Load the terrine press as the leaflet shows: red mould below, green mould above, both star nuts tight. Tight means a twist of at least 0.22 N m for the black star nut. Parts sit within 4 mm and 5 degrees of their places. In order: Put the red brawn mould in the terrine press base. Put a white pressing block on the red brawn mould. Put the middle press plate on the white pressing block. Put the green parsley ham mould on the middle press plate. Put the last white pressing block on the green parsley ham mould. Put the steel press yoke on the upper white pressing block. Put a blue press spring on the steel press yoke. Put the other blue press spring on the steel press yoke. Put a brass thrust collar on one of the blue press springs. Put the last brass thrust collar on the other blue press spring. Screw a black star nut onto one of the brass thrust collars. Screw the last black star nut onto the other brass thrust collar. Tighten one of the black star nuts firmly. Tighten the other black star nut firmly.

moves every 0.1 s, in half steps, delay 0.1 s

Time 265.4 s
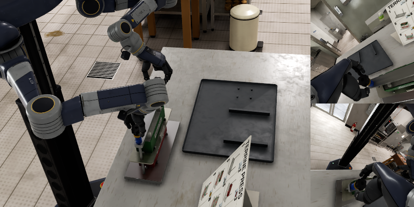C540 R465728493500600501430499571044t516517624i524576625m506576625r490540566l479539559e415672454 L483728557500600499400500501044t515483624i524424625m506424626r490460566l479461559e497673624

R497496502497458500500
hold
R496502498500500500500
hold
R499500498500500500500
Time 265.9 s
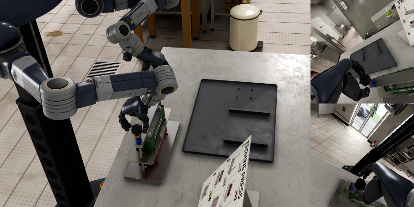C540 R465728493500600500408500539044t516517624i524576625m506576625r490540566l479539559e422664459 L482728558500600500400500496044t515483624i524424625m506424626r490460566l479461559e497672621

hold
L497498500
hold
L497500500
hold
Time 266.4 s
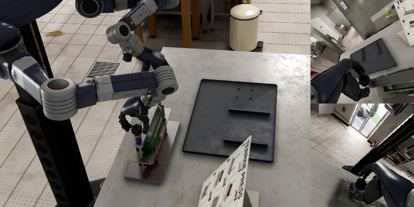C540 R465728493500600500408500539044t516517624i524576625m506576625r490540566l479539559e422664459 L482728557500600500400500496044t515483624i524424625m506424626r490460566l479461559e497672620

hold
hold
hold
Re498522501
Rt499501500m500499500e500534500 Lm500501499
R496500501t499505500i500495500m500495500 Lt500495500i500504500m500506499e501494502
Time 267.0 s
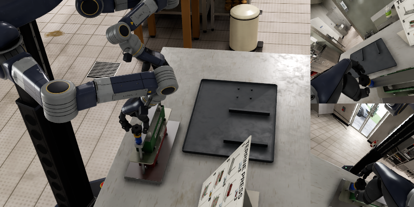C540 R465728493500600500408500539044t516517624i524576625m506576625r490540566l479539559e422666459 L482728557500600500400500496044t515483624i524424625m506424626r490460566l479461559e497672620

Re501510502 L500498500m500505500e501484502
R496498501t500505500i500496500m500495500 Li500504500m500504500e501486502
Rt500504500i500496500m500495500 Lt500497500i500504500m500504500
Rt500499500i500496500m500495500 Lt500497500i500504500m500504500
R497500502i500496500m500495500 Lt500501500i500504500m500504500
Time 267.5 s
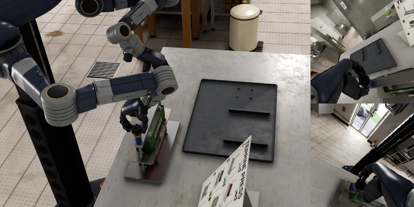C540 R465728493500600500408500539033t515521625i524570625m506569625r490540566l479539559e422669459 L483728557500600500400500496032t515478624i524430625m506431625r490460566l479461559e498670620

Ri500496500m500501500 Li500504500m500499500
Ri500496500m500501500 Lt500494499i500502500m500502499
R497500500500528500500t500502500i499500500m500499500 Lt501482496i499507498m500508497r500500498l500500498
R497500500500572500500t501513498i499495499m500493498r500500499l500500499 Lt502478494i499509497m500510496r500500497l501500497
R497500500500598497500t502519496i499492498m500490497r500500497l501500497e436516453 L497498500500526500500t502480495m500509497r500500497
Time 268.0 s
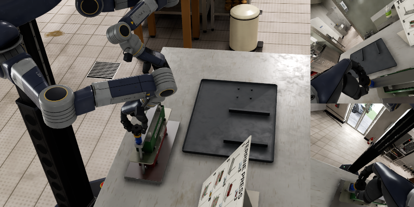C540 R465728493500600500416500554032t514520625i523567626m506568626r490540566l479539559e421670458 L483728557500600500400500496029t515476624i524433625m506433625r490460564l479461558e498670620

R497498500500604497500t502520495i499491497m499489496 L499498498500568500500t502480495i498510498r500500497l501499497e478458590
R497498500500606500500t503521494i499489496m499488495r500500497l501501497 L497498500500592500500i498509498r500500497
R498498501500606500500t504523493i498488496m499486494r500500497e407516458 L498500501500598500500t502477494i498510497m499510497r500500497l500500498e440446626
R497498500502596499500t504526492i498487496m500485494r500500497l500500498 L498500501498592501500t501475492i499512496m499511496r500500497l500500498
R496498498500584497500t504528491m500485494r500500497l500500498e423498476 L497500502498580501500t501472491i499513496m500512496l500500498e441438571
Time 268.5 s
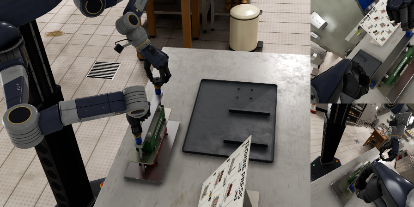C540 R465728494500600499498501600028t514524624i523565625m506567625r490540561l479540555e399674445 L483728557500600501421499562028t516476624i523433625m506433625r490460560l479460554e489660643

R498498497499576498500m499484494l500500498 L497500502498570501500t501472490i498514495m500513495r500499498l500499498e456450544
R498498497500568500500r500501497l500501498 L498500501498564501500i498514496e469478532
R496498498502562499500 L498500501498558501500r499499499l500499499e480494520
R496498498499558498500 L498500501500554500500e490490507
R495498496497556500500t504526491i498486495r500501499l500501499 L498500501500552500500t500473491r500499499l500499499
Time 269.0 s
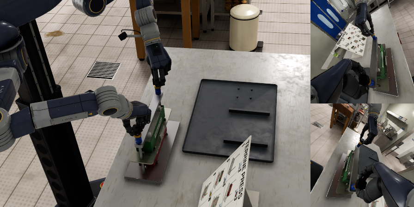C540 R465728494500600501561500579027t514524624i523566625m506568626r490541557l479541552e382671440 L482728557500600500473500596027t516474624i524432625m506433625r490459557l479459552e478649656

R495498496497558500500e483446498 L500500500500554500500e506520501
R495498496497560500500 L500500500500556500500
R495498496498560501500t502525492i498484495m500483493r499501499e502454503 L497500500498556501500i497515495r499499499
R493498498498560501500 L497500500500558503500e520562487
R493498498497562500500e517494502 L497500500501560502500
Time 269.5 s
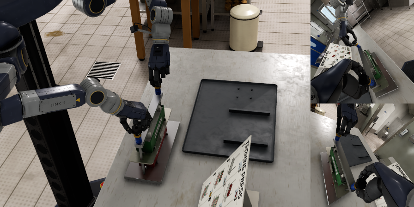C540 R465728494500600501594500534027t515525624i523567625m506568626r490542556l478541551e378659440 L483728557500600499524501597027t516474624i524432625m506433625r490458556l478458551e479657656

R493500498497564500500 L497500500502560499500
R493498498498570501500 L497498500502566499500
R493498498498584501500e567524512 L497500500501578502500e541522436
R493498498498596501500 L497500500501590502500
R493498498498602501500e611526536 L497500500502598499500e548508411
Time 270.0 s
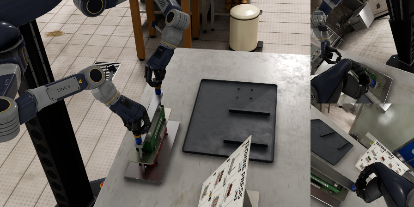C540 R466728494500600501594500465027t515525624i523567625m506568626r490542556l478542551e388663441 L483728557500600499579500562027t516474624i524432625m506433625r490458556l478458551e487667647

R493498498497606502500 L497500500502600499500t498474491r500499500
R492498499497606502500e611508556 L497500500503600500500e536496402
R492498499497596502500 L497498500503590500500
R490498500497558502500e555466536 L499498498503554500500e514500449
hold
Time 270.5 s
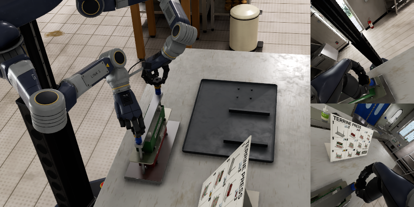C540 R466728493501600501529500404027t516525624i523567625m506568625r490542556l478542551e415669453 L483728557500600499598500480027t514474624i524432625m506432625r490457556l478458551e497667624

L497498500502504499500
Rt499526492i498485495r500501499
hold
hold
Le501512492
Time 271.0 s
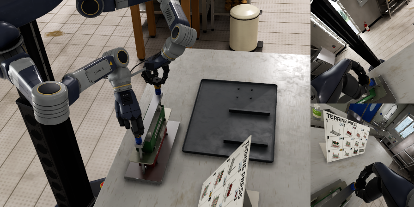C540 R466728493501600500526500403027t517525624i524567625m506567625r490543556l478542551e417664455 L483728557500600500597500476027t514474624i524432625m506432625r490457556l478458551e497668621

Le499530496
Rt498521494i499488497m499487495 Lt501479494i498512497m500512496e498538497
Rt499508498i500495499m500495498 Lt500492498i499505499m500505499
Rt500499500i500501500m500501500e502484503 Lt500501500i500499500m500499500e501500494
R493498500t500498500i499502500m500502500e504476505 L496500498t500502500i500498500m500498500
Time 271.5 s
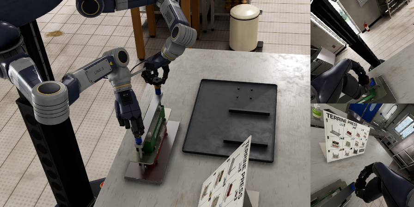C540 R466728493501600500526500403029t517524624i524567626m506568626r490543556l478542551e417664455 L483728557500600500597500476029t514475624i524431625m505431625r490457556l478458551e497673622

R496498498498494501500t499497500i499502500m500502500e501478502 L494500499500496500500t500503500i500497500m500498500e502496499
R496498498498460501500t499496500i499503500m500503500e475474484 L494498499500462500500t500504500i500497500m500497500e493498528
R497498500500418500500t499493500i500507500m500507500r500499502l500499503 L496498501502422499500t500507500i500494500m500495500r500500503l500501501
R496498501500398500500t499496500i500506500r500498506 L494500502500404500500t501505500r500500504l501502505
R496496501500394500500r500499504l501497504 L494498502498402501500i500498500m501497500r500501504l500501504
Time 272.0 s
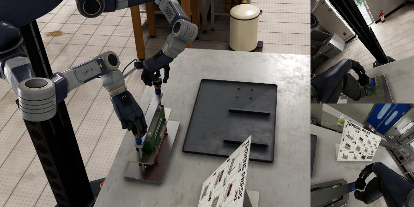C540 R465728493500600500562500422042t516517624i524575626m506575626r490542557l478541553e411657451 L483728557501600500599499515041t514481624i524425625m505426625r490457558l478459552e495673629

R497498500500394500500r500499507l501499504e388480460 L496498501498404501500r500502506l500501503
R497500500500396500500t499501500l501499504e399470474 L497498500500406500500l501502503
R497498500499412498500l500501503 L497498500500420500500r500502503l501501503
R500498497500430497500r500500502l500500502e448484492 L498498501500436500500r500500502
R500498497502438499500e461508492 L498500501498444501500r500500502l500500502
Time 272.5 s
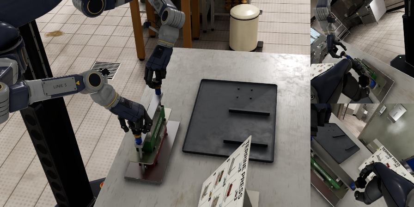C540 R465728493499600499600501501044t515517624i524576626m506577626r490540565l478539559e386650442 L482728557500600500554500584044t515483624i524424625m506424625r490460565l479461558e483676651

R500498497500442500500 L498500501498446501500
R499498498500444500500 L498498501499446498500l500500501
R500498500499442498500e487552490 L497498502500446500500e485468519
R498498501500442497500e486596488 L496498501500446500500
R496500501502440499500 L497500500502444499500e501452504
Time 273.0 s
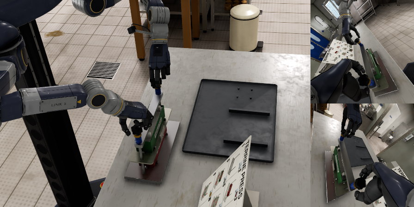C540 R465728493500600499584501554044t515517624i524576626m506577626r490540566l478539559e379655440 L482728557500600500504500600044t515483624i524424625m506424625r490459566l478461559e476671659

R497500500500434500500e522572503 L497500500500440500500
R498500501500428500500 L497500500500436500500
R498500501500424500500 L498500501500430500500
R500500503498418501500e567514515 L498498501500422500500t500500501
R500500503498412501500 L500498500499416498500
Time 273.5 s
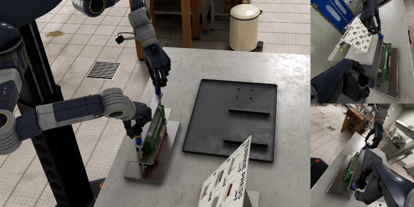C540 R465728493500600500533500594044t515517624i524576626m506577626r490540566l478539559e385674441 L482728557500600501446499584044t515483624i524424625m506424625r490459566l478461559e477668658

R498500501500404500500e587498529 L500498500499408498500
R497500500500398500500 L500500500500402500500
R499500498497394500500e598486546 L497500500503400500500e563536356
R497500500497394500500 L496500501503410500500e554490363
R497500500497394500500e584464554 L497498502503446498500
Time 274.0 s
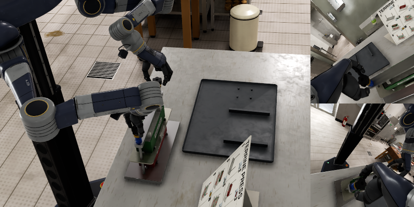C540 R465728493501600501442500582044t515517624i524576626m506577626r490540566l478539559e409673450 L482728557499600499401499512044t515483625i524424625m506424625r490459566l478461559e492683632

R496498501498404501500e570440549 L497498502
R497496502498444501500
R497496502497482500500e517480515
R497500500 Le502496499
hold
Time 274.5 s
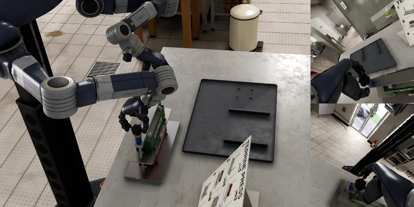C540 R465728494500600499408500539044t515517624i524576626m506577626r490540566l478539559e423663460 L482728557500600500400500496044t515483625i524424625m506424625r490459566l478461559e496681622

hold
hold
hold
hold
R497500500 L498498504
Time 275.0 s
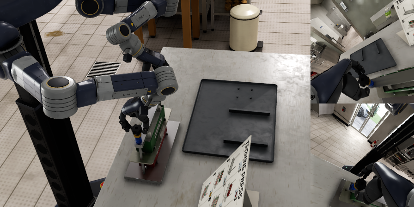C540 R465728493500600499408500539044t515517624i524576626m506577626r490540566l478539559e423663460 L482728557500600500400500497044t515483625i524424625m506424625r490459566l478461559e496680621

L497498502
hold
hold
hold
Re500510500
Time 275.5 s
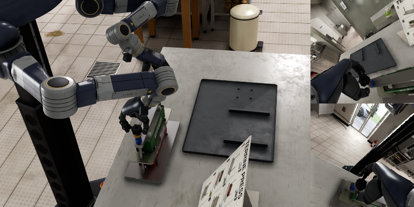C540 R465728493500600499408500539044t515517624i524576626m506577626r490540566l478539559e423663460 L482728557500600500400500497044t515483625i524424625m506424625r490459566l478461559e496680622

Re497526500
Re500532500
Rt500505500i500494500m500494500 Lt500494500i500505500m500505500e502492503
R497498502e501514502 L500500500e502484503
Ri500494500m500494500e501512502 Lt500494500i500505500m500505500e504480502
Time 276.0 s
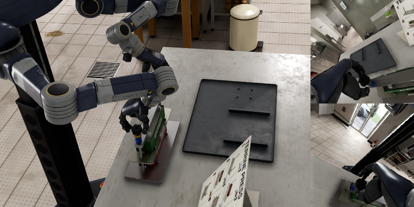C540 R465728493500600499408500539038t515520624i524573626m506574626r490540566l478539559e422668459 L482728557500600500400500497038t515480625i524427625m506426625r490459566l478461559e496680622

Rt500504500i500494500m500494500 Lt500495500i500505500m500505500e504480499
Rt500499500i500494500m500494500 Lt500500499i500505500m500505500e504478495
Ri500494500m500499500 Li500505500m500505500e504478499
Rt500504499i500497499m500497498 Lt501489498i499503499m500504499r500500499
Rt501516497i499492498m500492497r500500498l501500499 Lt502476494i499508497m499508496r500500497l501499498
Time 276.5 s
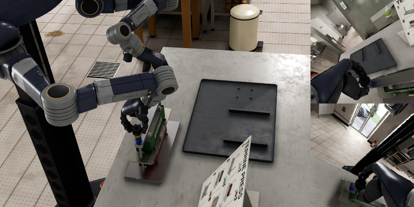C540 R465728493500600499408500539032t515521624i524566626m506568626r490540566l478539559e422669459 L483728557500600500400500496031t515479624i524432626m507432626r490459566l478461559e497674621

R497500500502516499500t502526493i498487496m499487495r500500497l501500497 Lt503467489i498513495m499512494
R497500500502558499500r500500497e471512475 Li498514496m499513494r500500497l501499497
R497500500500592500500t502521494i498489496m500489496r500500497l501500497 L500498500500514500500t503470490r500500497e499484521
R497500500500604500500t502522494m500488496r500500497 L500498500500554500500r500500497l501500498
R497500500499606498500t503525493i498487496m500487495r500500497l500501498e414518450 L500498500500586500500r500500497l500500498e460446616
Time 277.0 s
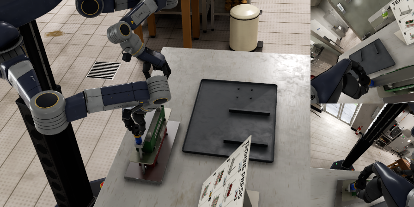C540 R465728493500600500437500578028t514524624i524565625m506568625r490540562l479539556e415671454 L482728557500600500400500507028t514475624i524432625m505433625r490459562l479460556e497673623

R497500500499606498500t504527491i498486495m500485494r500500497l500500498 L498498501500598500500e444440631
R499500498502604499500t505528491i498485495l500500498 L498498501499598498500r500499497l500500498
R499500498502600499500r500501497l500501498e410500471 L497500500498594501500e434428588
R498498497500592497500m499484494 L496500501498588501500i498515496r500499497l500499498
R498498497500576497500e439480483 L496498501497574500500e465438527
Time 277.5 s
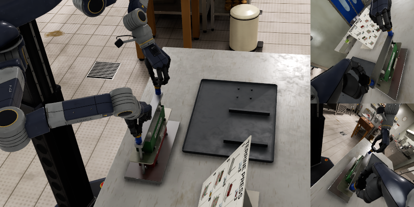C540 R465728494500600500529501596027t514524624i524565625m507568625r490541558l479540552e391674442 L482728557499600501442499582028t515475624i524432625m505432625r490459558l479460553e483656652

R496498498500562500500r500501499l500501499 L498498501497560500500e479478516
R496498498500558500500 L498498501498554501500t502471490i498516495r500499499l500499499e490500510
R495500496499558498500 L498498501500552500500t501472490
R495500496497558500500t505528491r499501499e487440500 L498498501499554498500t501473491i499515496m501512496
R495500496498560501500 L497498500499556498500t501472490i498516495m500513495
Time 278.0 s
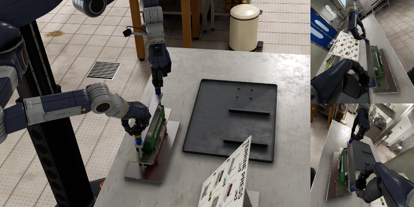C540 R465728494500600500578500562027t515525624i525566625m506568626r490542557l478541551e379666440 L483728557500600501495499600028t515474624i523431625m505432625r490458556l478458551e477650656

R495500496498560501500e505456504 L497498500500558500500i498516495m500513495
R493500498499560498500 L496498501500558500500
R493500498499562498500 L496498501500558500500t501474491i498515495m500513495
R493500498498562501500 L496498501500558500500t501473491i498516495
R494500499498568501500 L496498501500564500500t500481495i499512497m500510497r499499499
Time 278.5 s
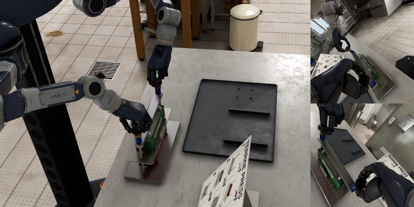C540 R466728493500600501600500509027t516525624i525566626m506568626r490542556l478541551e380656440 L483728557500600500548500588028t515474624i523431625m506432625r490457556l478458551e481665654

R494500499497584500500e569530511 L496498501502578499500e545512433
R494500499497598500500 L496498501502590499500
R494500499498604501500e612526538 L497498502500596500500t501480494m500510496e546504412
R494500499498606501500 L497500502500600500500e543494402
R493500500498606501500e605520555 L497500502502600499500
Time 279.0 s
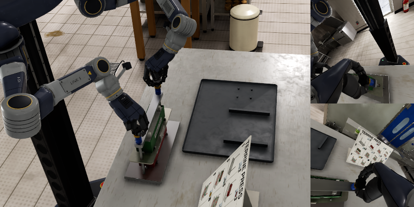C540 R466728493500600501572500430027t517525624i525566626m506567626r490542556l478541551e400664445 L483728557500600499597501526028t514475624i524431625m506431625r489457555l478458551e492669637

R493498500498592501500t501527491r500501499e587492552 L497498502502586499500t502479494e524494416
R494498502497552502500e549482531 L498498501502548499500t503477494m500511496
R494500502498516501500 L497498502t503479494m500511496
R493498500 Lt503477492i498513496m500512495
Lt503473491i498515496m500513495
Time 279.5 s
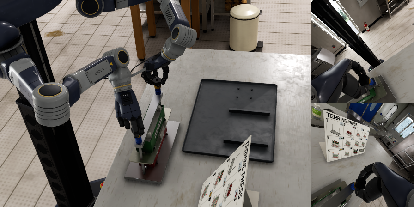C540 R466728493501600500526500403027t517525624i525566626m506567626r490543556l478541551e417665455 L483728557500600500597500476028t513475624i524431625m506431625r489457555l478458551e497668621

Rt500518495i498489497m500490496 Lt502482495i499510498m500509497
Rt500504499i499497499m500498499e500486500 Lt500496500i500502500m500502500
Rt500499500i500501500m500501500 Lt500501500i500499500m500499500
R496498501t500498500i500503500m500502500e502478503 L495498504t500502500i500497500m500498500
R497498500500486500500t499497500i500503500m500503500e494474499 L494500502500488500500t500503500i500496500m500497500
R499500498500448500500t499496500i500506500m500506500r500499501l500500501 L496500501500450500500t501505500i500495500m500495500r500501501l500500501e488506544
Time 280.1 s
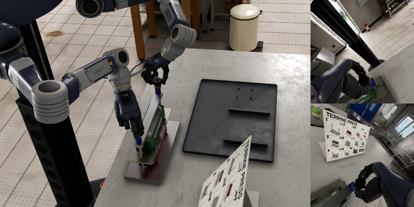C540 R465728493500600500526500403031t518522624i525569626m506569626r490543556l478541551e418662455 L482728557500600500597500476033t513477625i524430626m506430625r489457555l478458551e497668621

R497498500500412500500t499494500i499507500m500507500r500498504l500500503e430482455 L497498500499414498500t502506500i500495500m500495500r500502504l501501504e480504576
R496498501500398500500t498497500l500499503 L496498501499402498500t502504500r501503505l500501503e468502590
R496500501500396500500r500499506l501498505 L496500501500400500500t501501500r500501506l501502505
R497496500500396500500l501499503e391474463 L497498500498398501500r500500503l500500503e451496588
R498498501502400499500r500499504l500500503e403466476 L497498500497406500500r500500502l500500503
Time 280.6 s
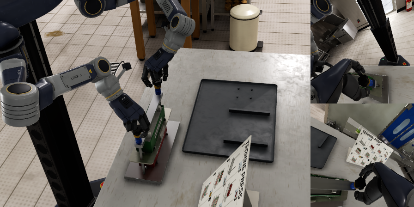C540 R465729493499600500585501447044t515517624i524576626m506576626r490541561l478540555e399656445 L482728557501600501588499548045t515483625i524424626m506424626r490460561l478460555e491669640

R498498501500418497500r500500502l500500502 L498498501497424500500r500500502l500500502
R499496498500436497500r500500502 L498500501498438501500
R499498498502442499500r500500502e465502494 L498500501500444500500r500500502e476468528
R502498499502442499500l501500501e474520492 L498498501500446500500r500500502l501500501
R500498500502442499500 L497498500500444500500
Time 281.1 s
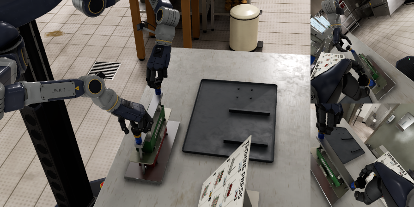C540 R465729493499600499598501518044t515517624i524576626m506576626r490540565l478540558e382650442 L482728557500600500535500594044t515483625i524423626m507424626r490459564l478460558e480663655

R499498498499444498500e488548491 L497500500500444500500l501501501e490434500
R498498501499444498500l500499501e490584490 L497500502500446500500e494444495
R497498502502442499500e500594493 L496500501500446500500e497488500
R496500501502442499500e511584501 L496500501500446500500e499542511
R498500501500444500500 L498498501499446498500e501568512
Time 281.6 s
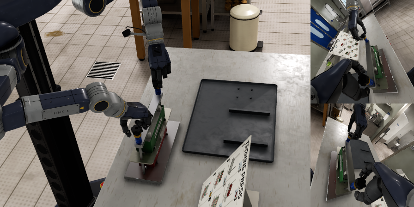C540 R465728493500600500575500566044t515517624i524576626m506576626r490540566l479539560e379666440 L482729557500600501483499599044t515483625i524423626m506424626r490460566l479461560e477651656

R500500503498452501500 L501498502499440498500
R500498503500474500500 L501500502500426500500
L500498500500416500500
L499498498502408499500e565564405
L498498497502408499500
